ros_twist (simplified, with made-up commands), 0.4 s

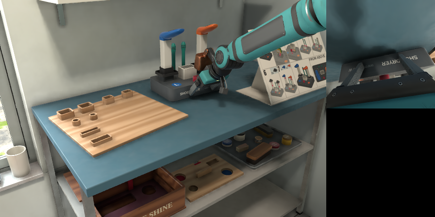R 728 -137 36, 66 -11 -75, 15 99 0, 100. Camera -53 698 471, 71 -57 -41, -64 -77 -3

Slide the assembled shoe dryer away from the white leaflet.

twist: {linear: {x: 0.011, y: -0.002, z: -0.001}, angular: {x: 0.00, y: 0.00, z: 0.00}}
gripper: {position: 0.100}
